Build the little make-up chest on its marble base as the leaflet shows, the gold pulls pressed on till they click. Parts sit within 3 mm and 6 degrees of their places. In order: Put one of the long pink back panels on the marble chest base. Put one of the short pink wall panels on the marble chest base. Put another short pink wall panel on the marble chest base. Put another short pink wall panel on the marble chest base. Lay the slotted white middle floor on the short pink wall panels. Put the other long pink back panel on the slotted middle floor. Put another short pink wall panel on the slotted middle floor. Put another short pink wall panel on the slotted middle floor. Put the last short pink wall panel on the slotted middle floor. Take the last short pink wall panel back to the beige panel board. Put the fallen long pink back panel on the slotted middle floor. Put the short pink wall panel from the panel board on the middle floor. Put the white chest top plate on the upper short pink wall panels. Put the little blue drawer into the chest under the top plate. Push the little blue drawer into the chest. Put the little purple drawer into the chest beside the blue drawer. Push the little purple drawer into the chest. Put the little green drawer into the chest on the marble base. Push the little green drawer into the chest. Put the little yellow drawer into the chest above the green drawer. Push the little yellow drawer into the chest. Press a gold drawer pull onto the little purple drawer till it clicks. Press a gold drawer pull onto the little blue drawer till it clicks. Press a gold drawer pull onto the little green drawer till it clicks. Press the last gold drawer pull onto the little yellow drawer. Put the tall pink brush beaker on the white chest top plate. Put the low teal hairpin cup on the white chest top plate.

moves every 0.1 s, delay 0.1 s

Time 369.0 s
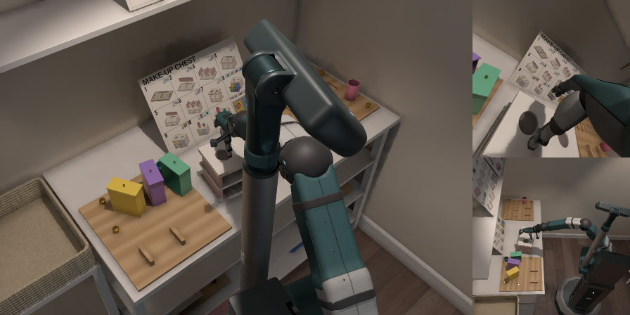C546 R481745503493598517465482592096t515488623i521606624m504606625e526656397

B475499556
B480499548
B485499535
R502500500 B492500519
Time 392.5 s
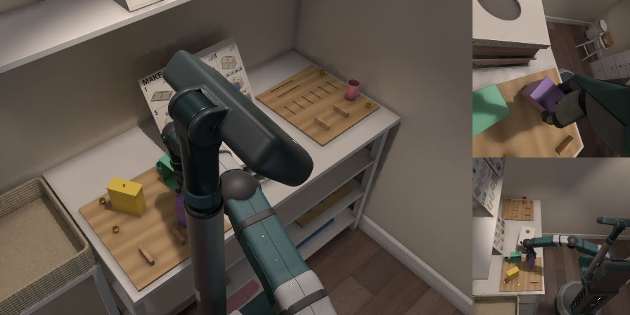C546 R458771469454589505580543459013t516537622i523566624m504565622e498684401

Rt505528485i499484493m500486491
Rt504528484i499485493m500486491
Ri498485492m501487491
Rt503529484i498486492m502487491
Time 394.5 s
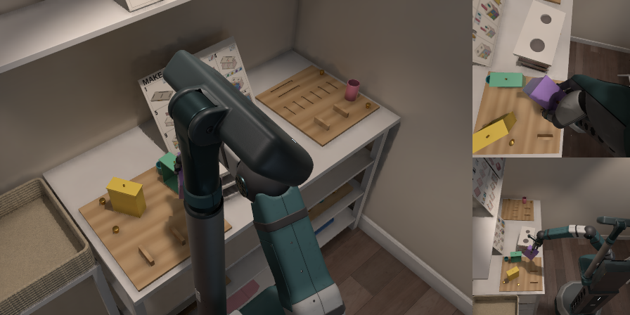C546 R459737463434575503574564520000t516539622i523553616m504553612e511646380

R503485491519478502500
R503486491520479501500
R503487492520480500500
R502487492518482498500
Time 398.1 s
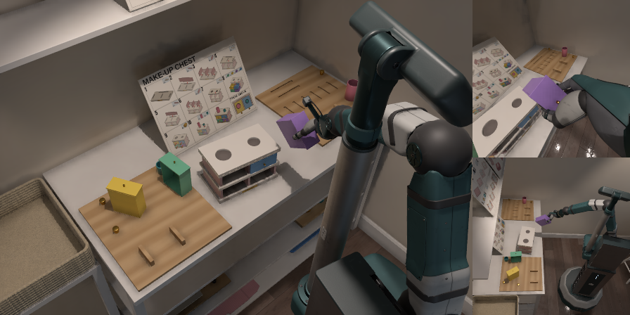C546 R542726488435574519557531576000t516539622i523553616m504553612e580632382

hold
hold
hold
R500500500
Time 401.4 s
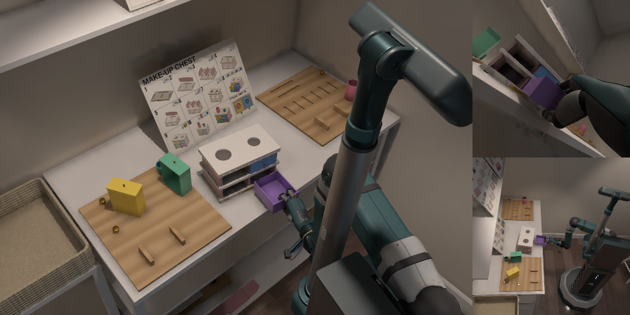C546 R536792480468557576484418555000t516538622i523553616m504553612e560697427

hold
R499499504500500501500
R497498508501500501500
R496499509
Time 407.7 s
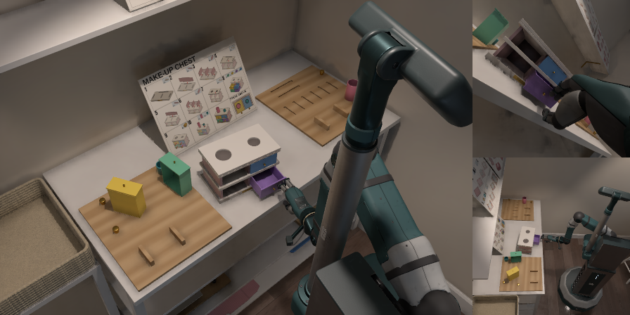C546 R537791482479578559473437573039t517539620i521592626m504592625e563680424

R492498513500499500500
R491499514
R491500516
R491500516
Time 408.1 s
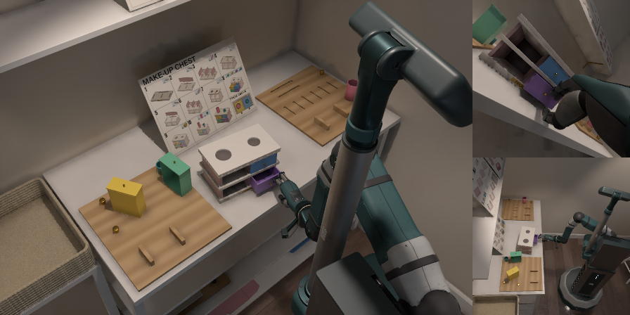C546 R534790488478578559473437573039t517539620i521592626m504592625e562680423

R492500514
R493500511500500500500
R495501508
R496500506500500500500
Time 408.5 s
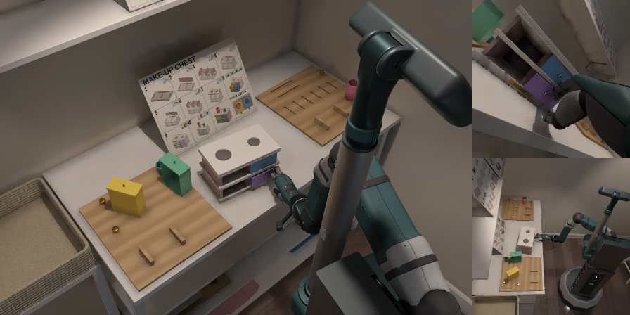C546 R530791494477578559472437573039t517539620i521592626m504592625e561682424

hold
R499500501
Ri501505499
Ri502507498
R500500500t499480504i501497500m500495500
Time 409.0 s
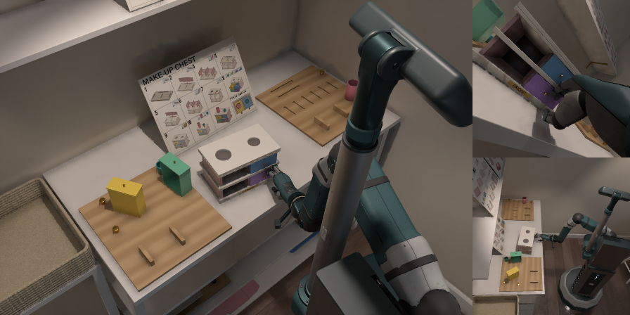C546 R529791496477578559472437573038t517539620i521590625m504592625e561683424

R503496495t498468504
R508491488i500495500
R513485483500501498500i500498500
R517481482499501495500t500494500
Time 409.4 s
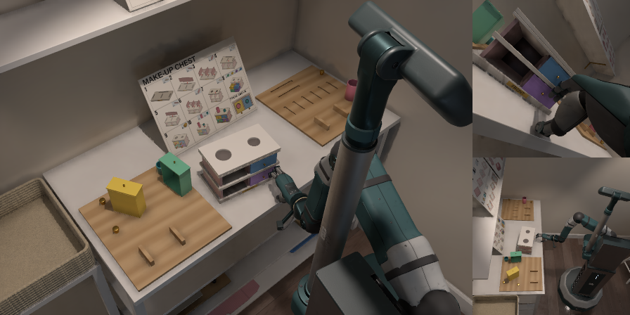C546 R532788492478578559472437573062t515510624i521586625m504588625e561680423

R521477489498500489500i500501500
R524473496497499483500
R527469500496498479500
R529467503496497477500
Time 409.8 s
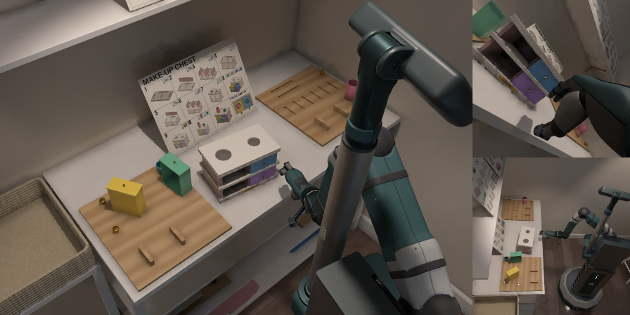C546 R542778488493583556460446574066t515506624i521587625m504588625e566666418

R528466510495496477500
R527467517494495478500
R524468525494494479500
R522469532494494480500
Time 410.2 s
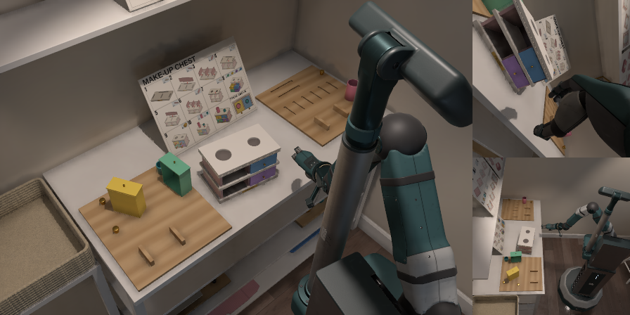C546 R554763494519584550440469574066t515506624i521587625m504588625e575650407

R521471535494494482500
R520474534494494484500
R517478528495495488500
R514483521496496491500
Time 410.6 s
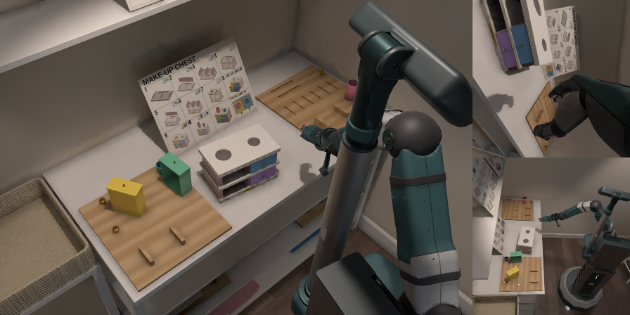C546 R564751508536581546428493569066t515506624i521587625m504588625e579646404

R510489514497497494500
R506494509499498496500
R503497504
R501499501500500500500
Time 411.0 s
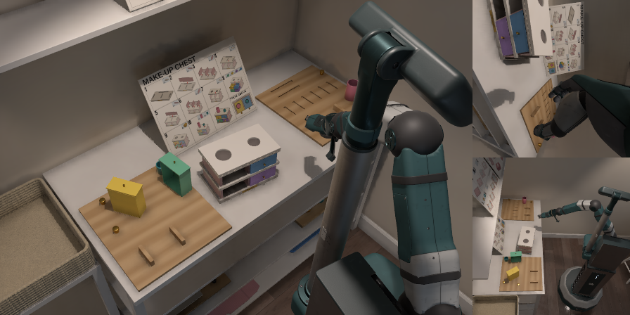C546 R567747514541580544425502566066t515506624i521587625m504588625e581647406

hold
hold
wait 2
B493500500
B482500500
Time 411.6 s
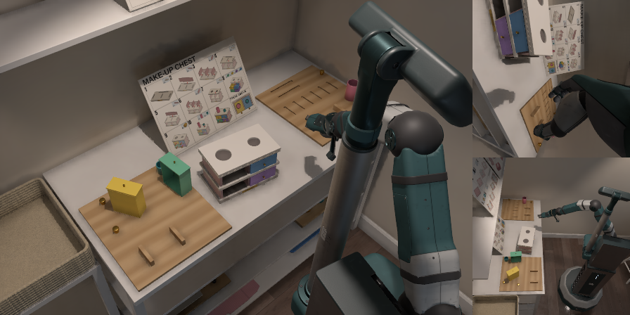C546 R567747514541580544425502566066t515506624i521587625m504588625e581647406

B469500496
B458501492
B449501492
B444501494
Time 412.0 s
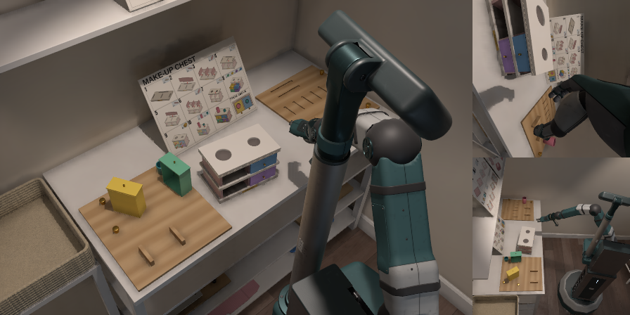C546 R552747506540580544425502566066t515506624i521587625m504588625e569647400

B440501496
B438502496
B439502497
B443502499
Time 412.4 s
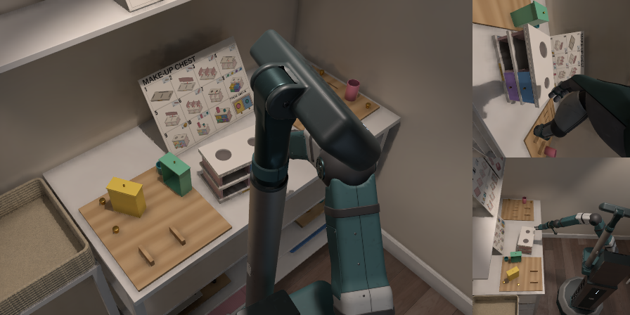C546 R530747494541580544425502566066t515506624i521587625m504588625e546647388

B450501501
B460501502
B470501501
B483501501
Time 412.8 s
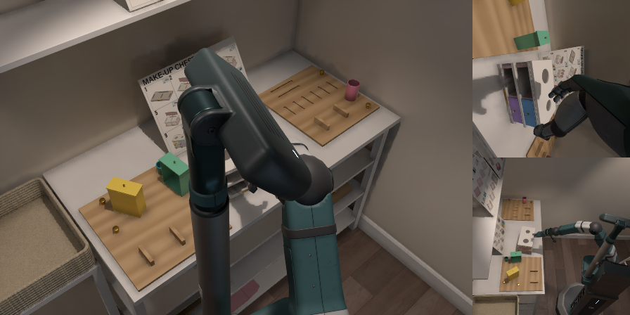C546 R511747484541580544425502566066t515506624i521587625m504588625e527647377

B495501504
B501501512
B502501524
R498499499 B503501537
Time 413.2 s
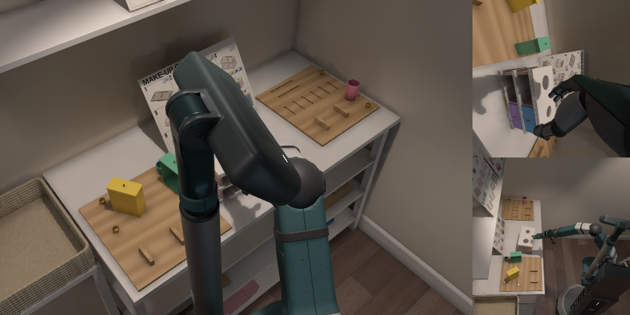C546 R506747483540580545424502565066t515506624i521587625m504588625e522647375

R498499499 B504502549
R500500500 B505502558
B506502566
R499500500 B506502571
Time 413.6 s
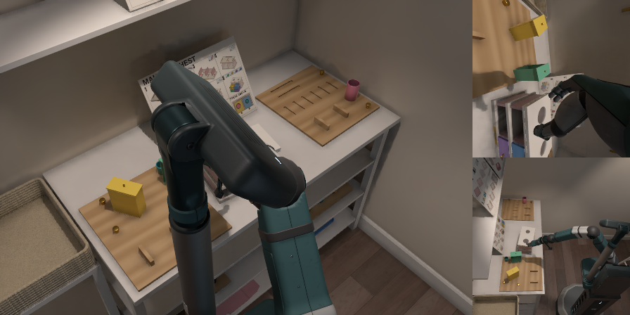C546 R480747480532580551414502551066t515506624i521587625m504588625e514647376

B506502572
B506502571
B506502569
B505502564
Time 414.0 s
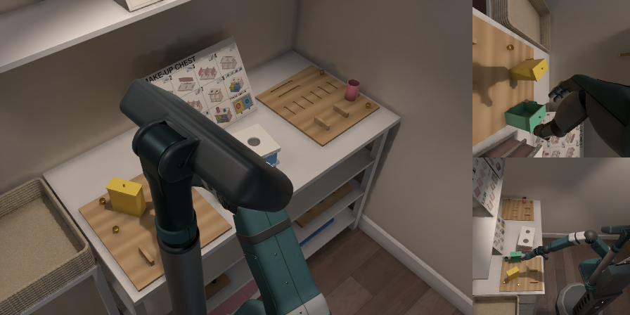C546 R445747468520580557405502531066t515506624i521587625m504588625e502647375

B504502556
B503502547
B502502536
R501500500 B501502523
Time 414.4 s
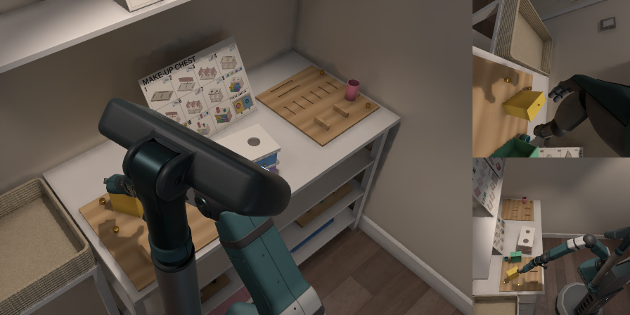C546 R422747455510580559401502515066t515506624i521587625m504588625e493647372

B500502511
R501499500
hold
R500500500
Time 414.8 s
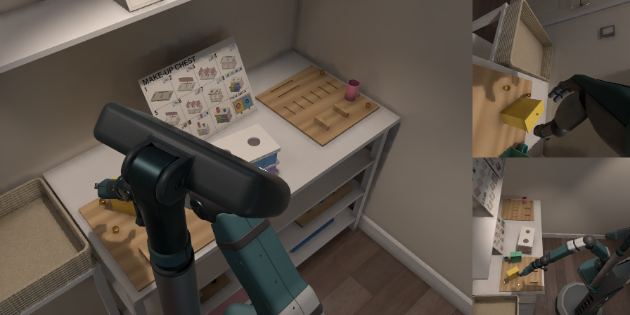C546 R419747453509580560401502512066t515506624i521587625m504588625e491647371

hold
hold
hold
hold
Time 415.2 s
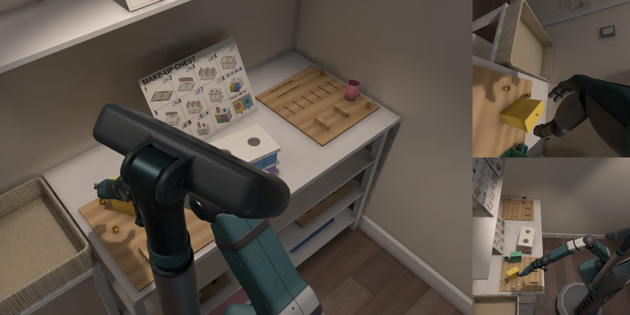C546 R419747452509580560401502512066t515506624i521587625m504588625e491647371

hold
R502501505500499497500 B500500500
R506502511501497494500
R511505519502494489500
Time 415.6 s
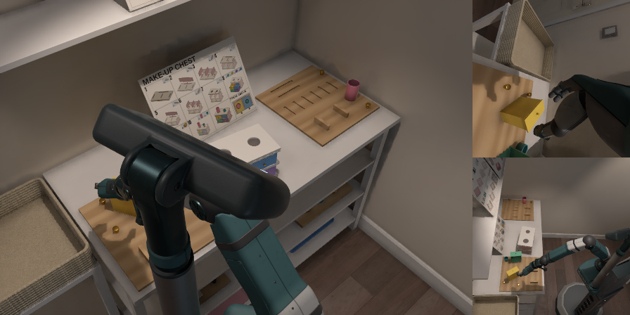C546 R419747454510579560401505511066t515506624i521587625m504588625e491647371

R515506528502491484500
R520505535502489481500
R523504538501487480500
R526504539500486480500
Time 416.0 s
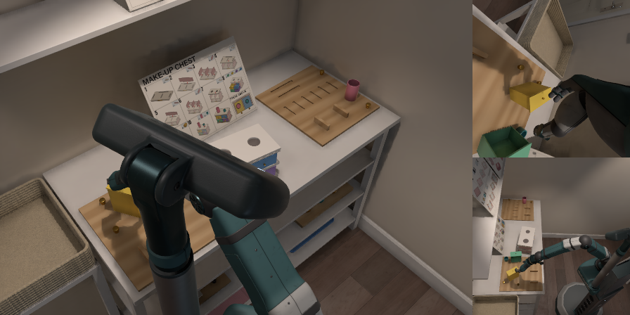C546 R427749467521573565405530497066t515506624i521587625m504588625e490652377

R528505538499486481500
R528508536498486482500
R527512533497487484500
R524514527497489488500
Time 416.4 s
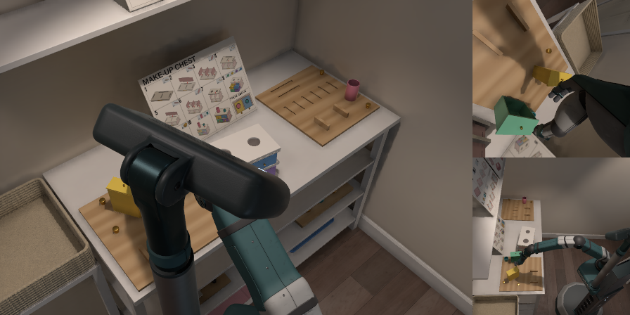C546 R438752483527568568420555477066t515506624i521587625m504588625e491662388

R519513520498491491500
R514509513498494494500
R509505508499497497500
R504502504
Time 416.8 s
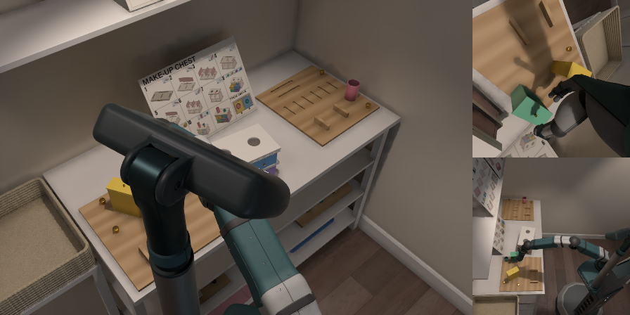C546 R445757491527567569431563465066t515506624i521587625m504588625e492672395

hold
R501500500500500500500
hold
R500501501
R502505505
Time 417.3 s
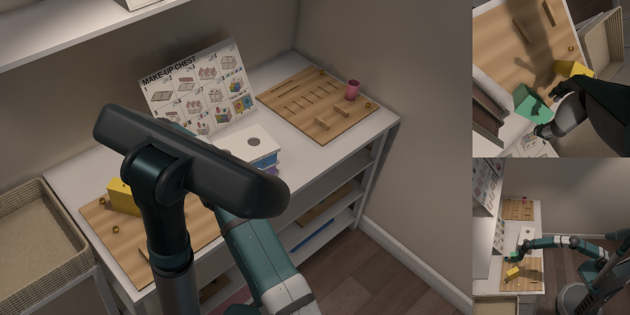C546 R446758491527567569431564465066t515506624i521587625m504588625e492673396

R504511510
R505517514
R506520515501500500500
R507520517501500500500
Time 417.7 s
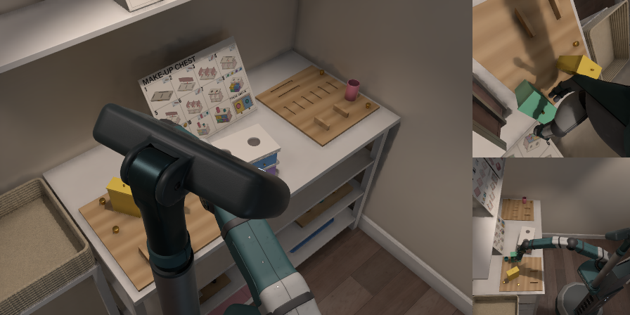C546 R448763496528567569431564465066t515506624i521587625m504588625e492679399

R508518518
R507514515500500499500
R504509510
R502504505501500500500
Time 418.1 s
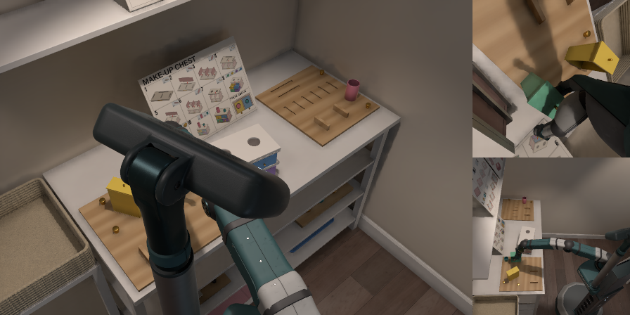C546 R451770503529566569432565466066t515506624i521587625m504588625e492692403

hold
hold
hold
Rt500517500i500486500m500487500
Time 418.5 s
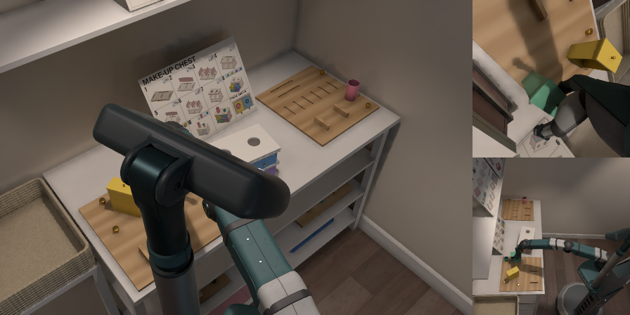C546 R451771504528566570432565466066t515506624i521587625m504588625e492694404

Rt498520501i502492502m499491503
Rt501530496i501482498m500483496
Rt503531493i500483497m501483495
Rt505529490i499483496m501483494
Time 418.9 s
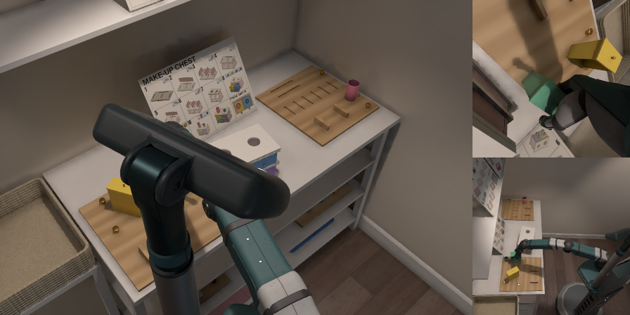C546 R451771504528566570432565466025t515531623i523571625m504572624e492694404

Rt504525490i499484494m501485493
Rt505525487i499484494m500485492
Rt504526487i499484494m500485492
Rt504527485i499484493m500486491
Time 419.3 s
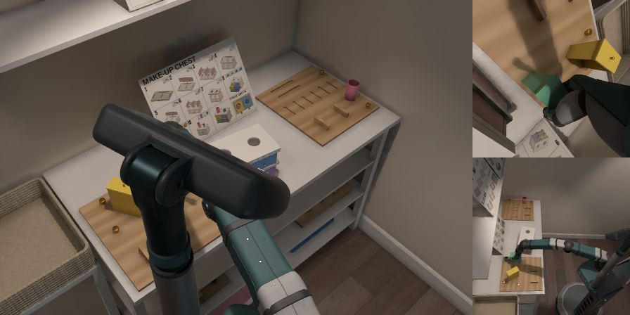C546 R451771504528566569432565466004t517543620i523562622m504561619e492693403

Rt503528483m501486491
Rt502529481
Rt502529482m502489494
R502500501
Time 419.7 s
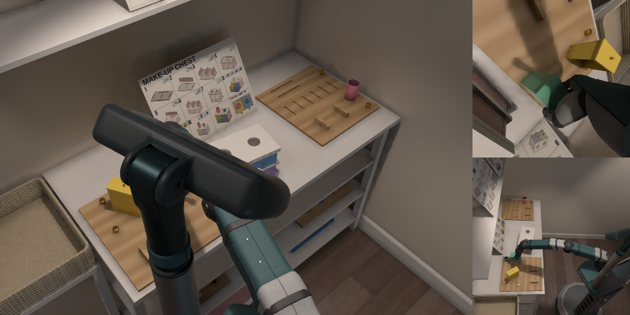C546 R450771504528566570432565466002t518542620i524560621m503557616e492694403

R501493500
R500484500
R500473500500500500500
R501467500
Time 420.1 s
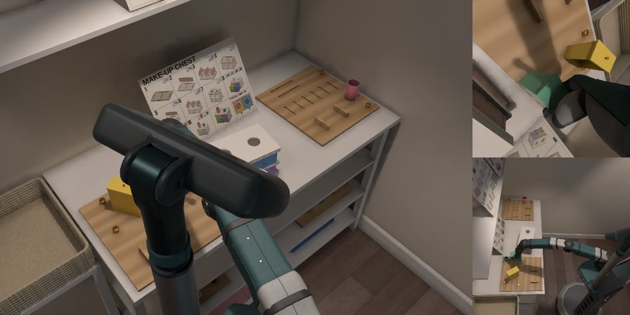C546 R450766504528566570432565466002t517542620i524559621m504557616e492692403

R501472500
R501481500
R500491500
R500497500
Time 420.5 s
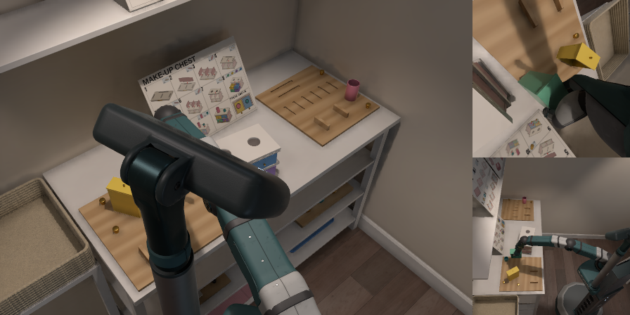C546 R450756504528566570432565466002t517542620i524559621m504557616e493686402

hold
hold
R504500493
R508500484
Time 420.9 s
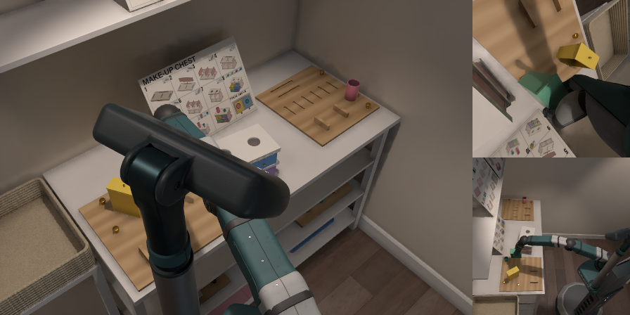C546 R451756503528566569432565466002t517542620i524559621m504557616e493686402

R514498471501501501500
R521498459501503502500
R528499452502506504500
R533500450503510506500
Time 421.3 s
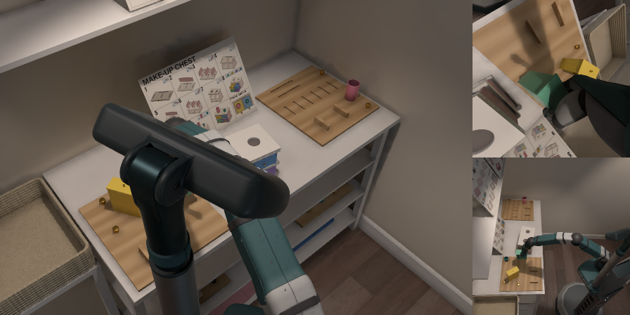C546 R458755489529565570429564470002t517542620i524559621m504557616e497667395

R535501454504515510500
R535501460505518513500
R534501469506521515500
R532500476507522518500
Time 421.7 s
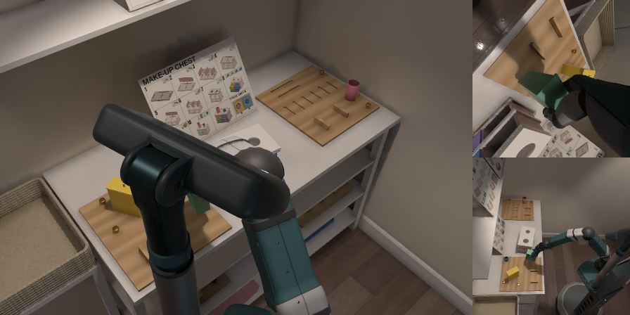C546 R473755471534565568415552494001t517542620i524559621m504557616e506647381

R531500480508523519500
R531500482508522520500
R530500483508521521500
R529500482508521522500
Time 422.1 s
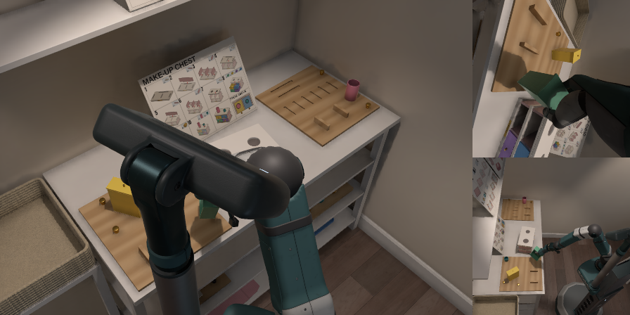C546 R487756461537568564407523529001t517542620i524559621m504557616e513640375

R529500481509520523500
R529500481510519524500
R528503483510518524500
R527508486510517525500
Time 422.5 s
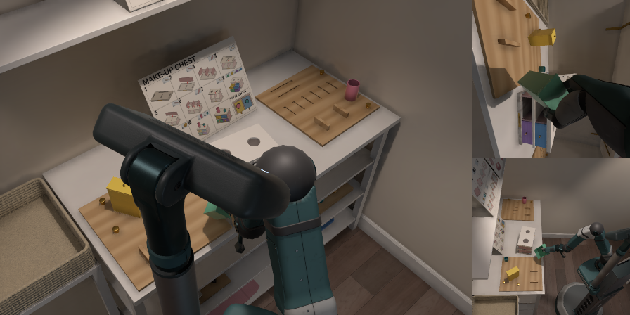C546 R499756453530571563419484556001t517542620i524559620m504557616e517638374

R525515491511516525500
R523522497511514525500
R521530504511512524500
R520535510511511523500
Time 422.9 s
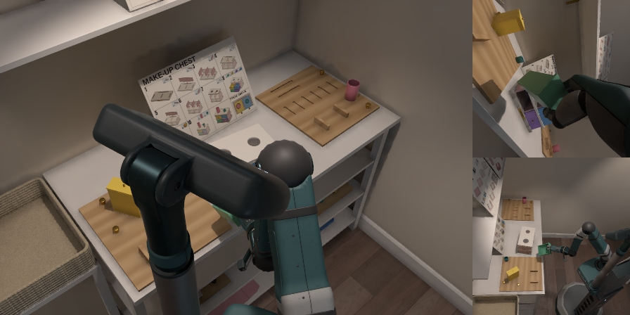C546 R508763450516571569447447567001t517542620i524559620m504557616e519648387

R518540514511509522500
R516542517511507521500
R514541517511506518500
R513538517510504516500
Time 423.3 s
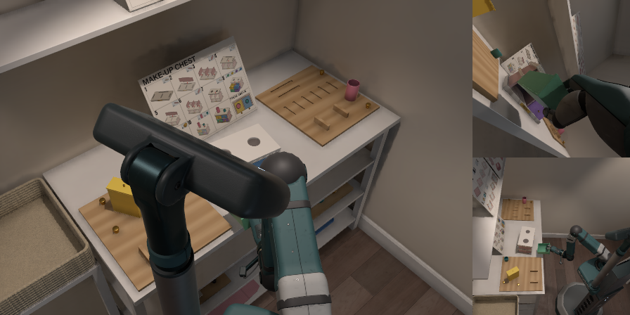C546 R515780457503562578477424561001t517542620i524559620m504557616e522676407

R506530519507502512500
R499522520505500508500
R495513517
R495507512500499501500
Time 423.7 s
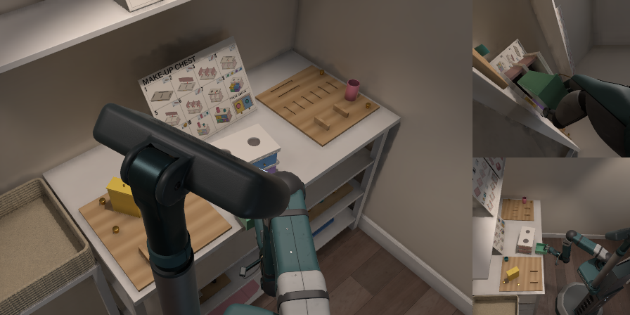C546 R516792465495554584492416553001t517542620i524559620m504557616e524698413

R497502506
hold
hold
hold
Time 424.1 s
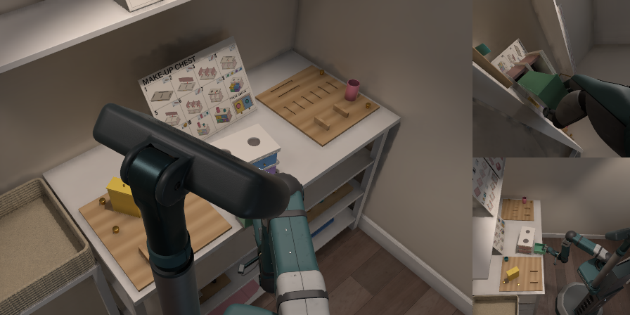C546 R515793468495554584492416553001t517542620i524559620m504557616e523700414

R498500504501500500500
R496500508501499501500
R495499509
R496499508
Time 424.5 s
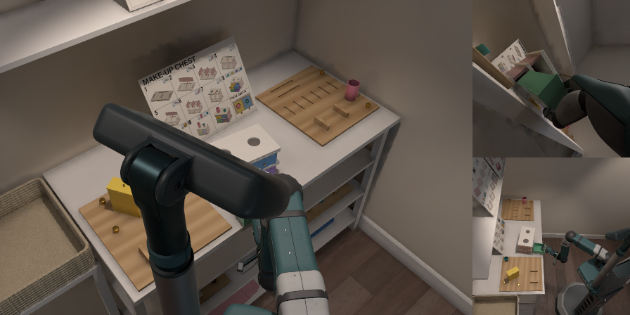C546 R514793470494553584492415553001t517542620i524559620m504557616e523700414

R496499508
R496500508500499500500
R496499507
R497499505
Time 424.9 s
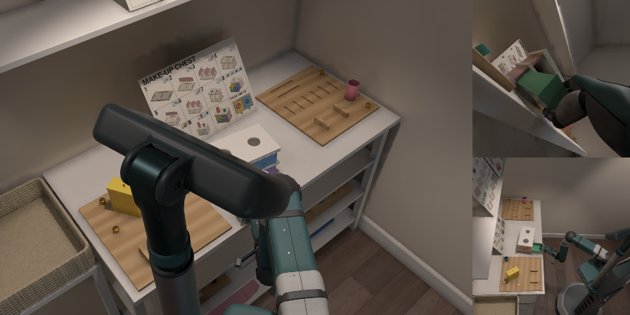C546 R512793474493553584492415553001t517542620i524559620m504557616e522700413

R498499503
hold
hold
hold
R498500504
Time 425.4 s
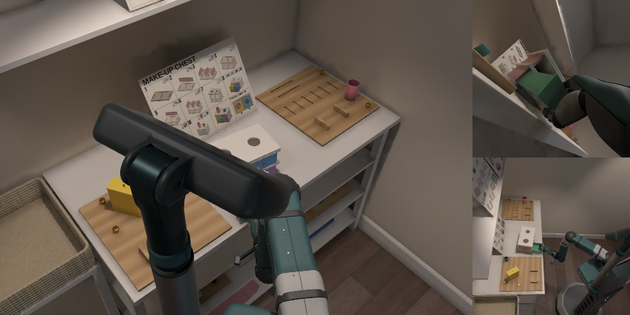C546 R511793475493553584491415553001t517542620i524559620m504557616e521700413

R495500509501499500500
R492500513
R491500515500499500500
R491500516500499500500
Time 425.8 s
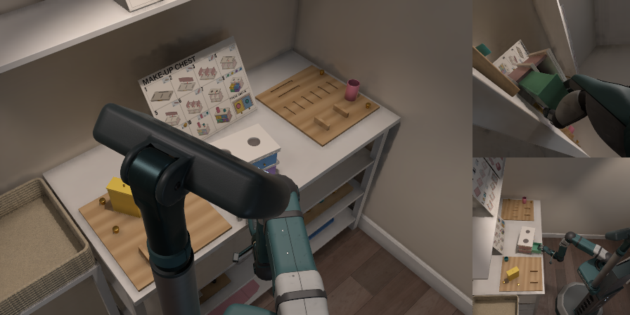C546 R509793479492553585491415552001t517542620i524559620m504557616e521701413

R491500515500499501500
R492500512500499501500
R495500508500499500500
R497499504
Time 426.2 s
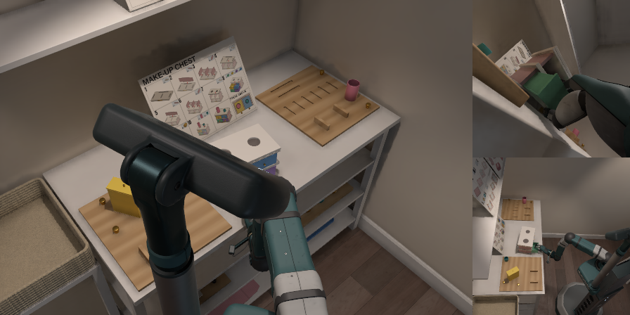C546 R505793485490552584490415552001t517542620i524559620m504557615e519702413

hold
hold
hold
Rt500495500i500508499m500510501
Rt500493500m500509500
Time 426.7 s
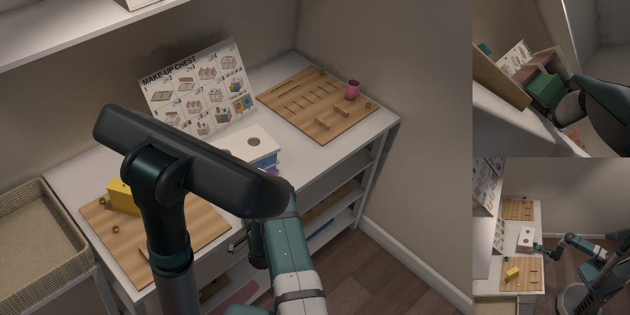C546 R505793486490553584490415552001t517541620i524559620m504557615e519702413

Rt499489502i498513502m500514505
Rt499487503i496517503m500515505
Rt499495503i498517503m500516505
Rt500501502i501517501m500515503
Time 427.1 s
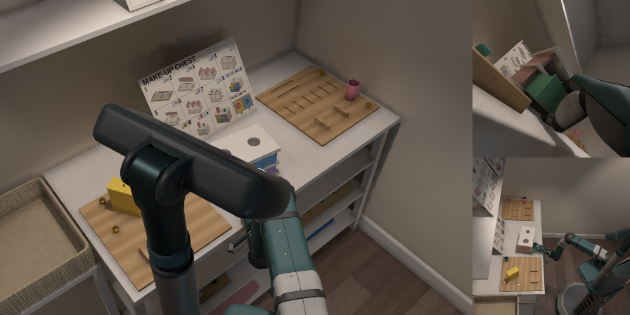C546 R505792486489552585490415551028t516532621i521576622m504574620e519702413

Rt500505502i503514500m500515501
R500502500t500505502m500512500
Rt500505501i501505499
Rt499502500i502506499
